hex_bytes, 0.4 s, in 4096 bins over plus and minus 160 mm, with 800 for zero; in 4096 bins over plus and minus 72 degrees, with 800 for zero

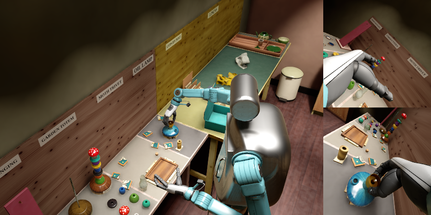R 41 1354 1567, 2 100 -1, -78 1 -63, 36, tips 16 20 124, 24 72 125, 6 71 125. L 11 1162 960, -36 -7 93, 93 0 36, 96, tips 15 12 123, 21 -106 124, 4 -106 125. Base. Camera 1458, -1 61 79, 100 1 0

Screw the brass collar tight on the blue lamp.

7FB7F28257F6806AEBC8B80383B7D57F97CD7EE7FF7C47F6800800800800800800000800800800800800800800800800800800800
